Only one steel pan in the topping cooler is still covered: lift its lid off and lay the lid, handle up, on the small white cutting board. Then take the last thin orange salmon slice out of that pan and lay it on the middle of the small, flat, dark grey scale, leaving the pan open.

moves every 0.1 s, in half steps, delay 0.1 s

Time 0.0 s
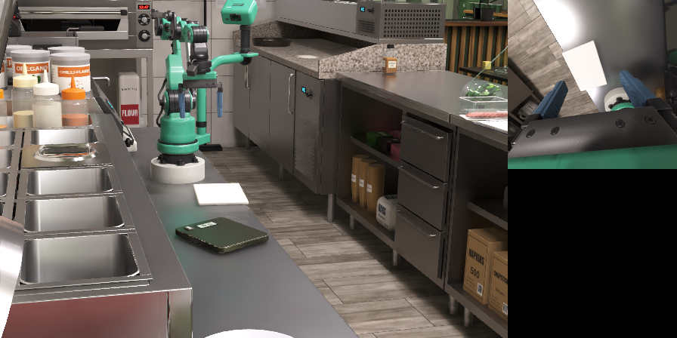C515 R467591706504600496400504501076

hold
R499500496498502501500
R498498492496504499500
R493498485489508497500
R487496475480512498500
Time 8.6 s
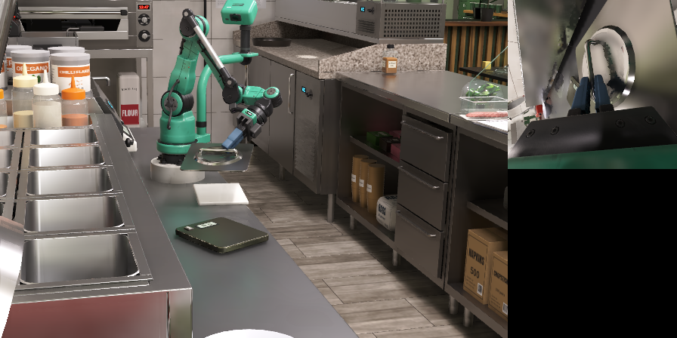C515 R481612711439561449507569572007

R510534518531500498500
R506540511520500498500
R502536506
R501526502
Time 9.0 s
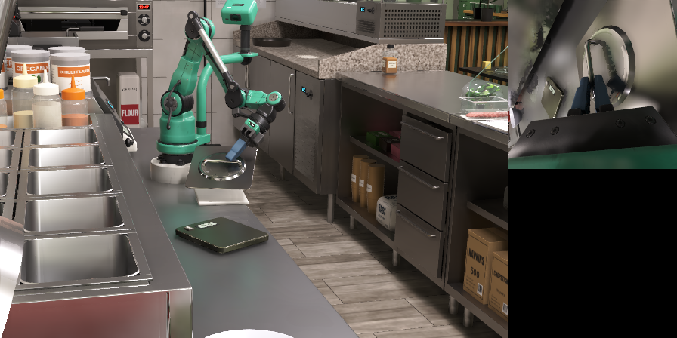C515 R483620715440571462508553584007

R500514500
hold
hold
hold
R500508500
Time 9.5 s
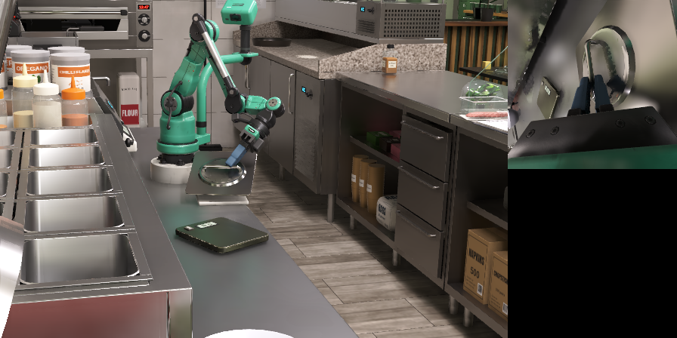C515 R483622715440571462508553584007

R500520500
R502530499
R502534499
R500534500
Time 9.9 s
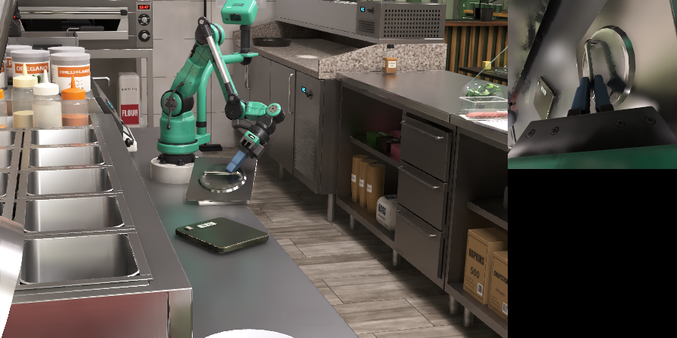C515 R483628714440570461508553584007

R500530500
R500524500
R500520500
R500514500
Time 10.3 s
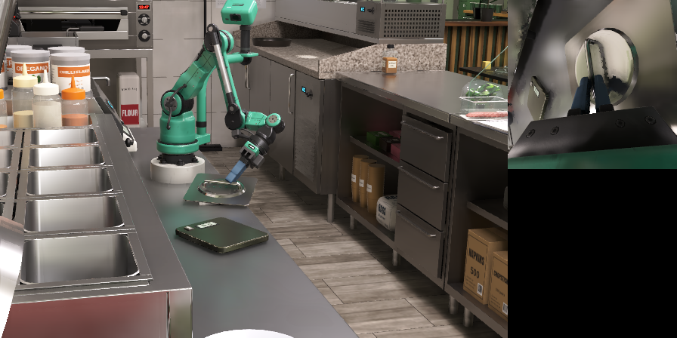C515 R483633714440570461508553584007

R500508500500500500510
R500502500501500502509
hold
hold
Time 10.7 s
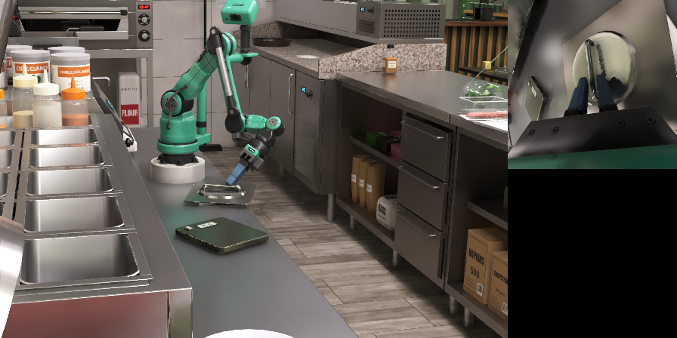C515 R483634714440570462508553584016

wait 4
R506492504
R513482508
R518470509498502492500
R516464505496502482500
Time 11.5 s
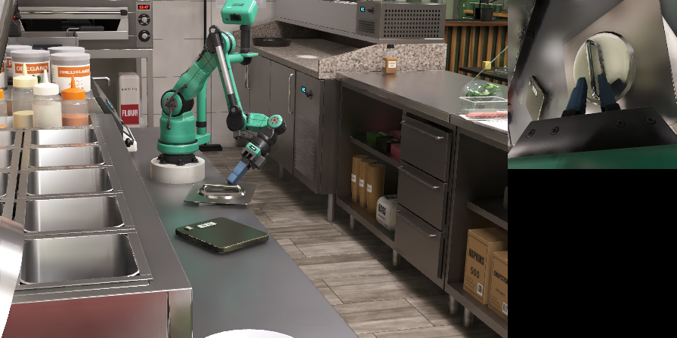C515 R485631716440570462508553584016

R510466497493504473500
R501472489491506465500
R494476483490508463500
R491478480490510463500
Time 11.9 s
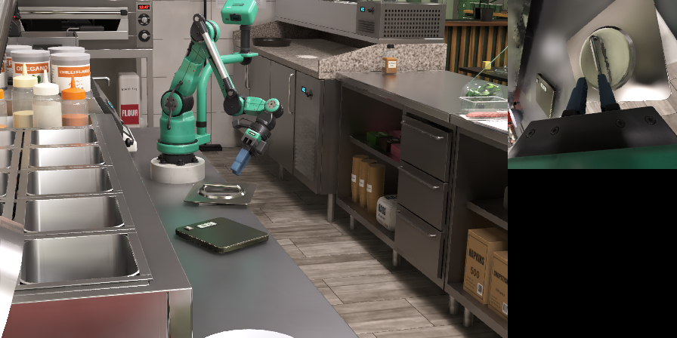C515 R486625715454579460523554581016

R490480476490512463500
R488484477491512465500
R487484475491514465500
R485484473491516465503
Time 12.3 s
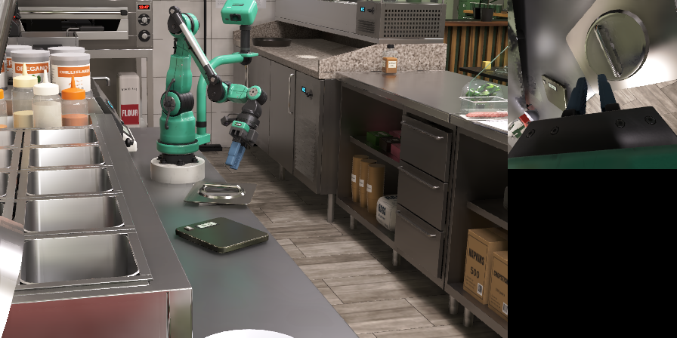C515 R484621710470585457541552575016

R485486473491516467500
R484486471491518467505
R484486470491520467500
R484488470492522469504
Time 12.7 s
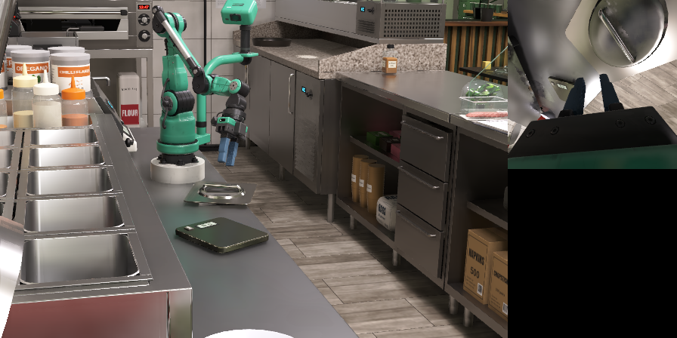C515 R480618704489588454564542564021

R484488470494522470500
R484486470494522470504
R482486470494526470500
R484486470495528472503
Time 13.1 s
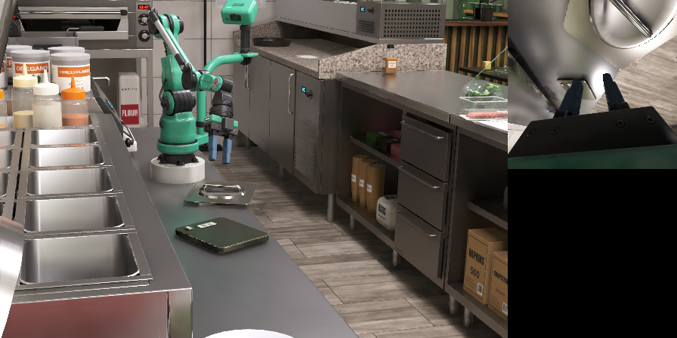C515 R477615697501587451582528550029

R483486468498526473500
R483486468498528473505
R483486468498530475500
R483486468500530475504
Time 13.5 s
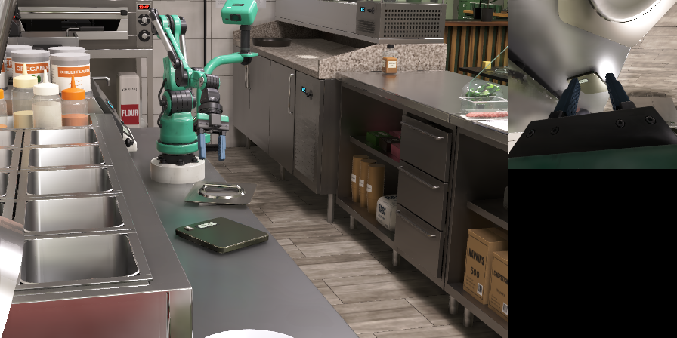C515 R473612691507585448594511531037

R485486467501530477500
R485486467501532477504
R485488467501532479500
R485488467501532479504
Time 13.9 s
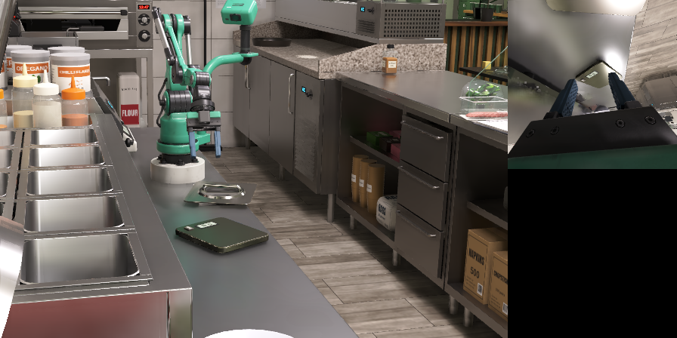C515 R470609683510584447599494509045

R485486467501532479500
R483486468501534479504
R485486467502534480500
R485486467502532480504
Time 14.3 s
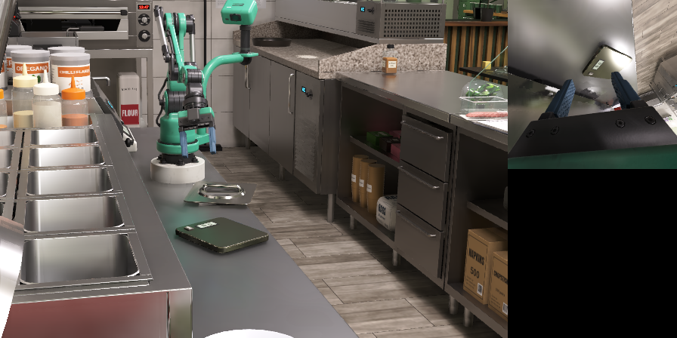C515 R467606677510583445597478485053

R485486467502534480500
R486486469502534480505
R485486467502532480500
R485486467502532480504
